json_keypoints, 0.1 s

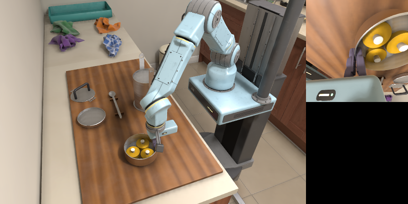R 527 295 885, 0 0 -100, 100 0 0, 3. Base. Camera 730 831 1544, -27 -74 -62, -94 34 0
{"arm": {"points": [527.6, 294.4, 1005.2, 515.7, 294.7, 885.3, 539.0, 294.7, 885.2]}, "base": [0.0, 0.0, 0.000]}

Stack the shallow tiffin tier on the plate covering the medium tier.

{"arm": {"points": [526.5, 293.4, 1040.2, 516.9, 293.7, 920.2, 536.9, 293.8, 920.3]}, "base": [0.0, 0.1, 0.000]}
